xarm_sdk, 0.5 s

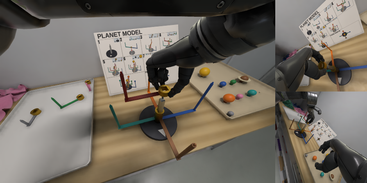R 433 -466 1011, 16 27 -95, 47 82 31, 42, tips 15 18 124, 24 75 125, 6 75 125, -10 40 66, -21 39 60. L 464 -45 946, -3 4 -100, -78 -63 0, 23, tips 15 -26 124, 24 -64 125, 6 -66 125, -10 -42 56, -22 -41 51. Base. Head 6 23. Camera 275 6 1118, 71 9 -70, 9 -100 -4
right.set_servo_cartesian([432.8, -466.4, 1010.7, 161.7, 0.2, 150.1])
right.set_gripper_position(372)
right.move_thumb(15.0, 18.0, 124.4)
right.move_index(23.6, 75.3, 125.4)
right.move_middle(6.0, 74.8, 125.3)
right.move_ring(-9.7, 40.2, 66.2)
right.move_little(-21.4, 39.0, 59.7)
left.set_servo_cartesian([464.2, -45.0, 945.9, -179.8, 2.6, -50.9])
left.set_gripper_position(208)
left.move_thumb(15.4, -26.3, 124.3)
left.move_index(24.2, -63.5, 124.9)
left.move_middle(6.4, -66.1, 125.4)
left.move_ring(-10.4, -42.3, 56.2)
left.move_little(-21.8, -41.3, 51.0)
base.move(0.0, 0.0, 0.0)
head.move(5.7, 22.9)

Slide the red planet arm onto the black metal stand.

right.set_servo_cartesian([433.3, -466.5, 1010.4, 161.8, 0.1, 150.1])
right.set_gripper_position(370)
right.move_thumb(15.2, 17.9, 124.4)
right.move_index(23.6, 75.4, 125.4)
right.move_middle(6.0, 75.0, 125.4)
right.move_ring(-9.7, 40.2, 66.8)
right.move_little(-21.2, 38.9, 60.0)
left.set_servo_cartesian([464.9, -45.2, 912.1, -179.9, 3.7, -50.0])
left.set_gripper_position(76)
left.move_thumb(17.4, -50.8, 116.1)
left.move_index(22.1, -52.0, 121.1)
left.move_middle(5.6, -52.8, 119.7)
left.move_ring(-10.6, -42.4, 56.2)
left.move_little(-21.0, -40.4, 51.6)
base.move(-0.1, 0.0, 0.0)
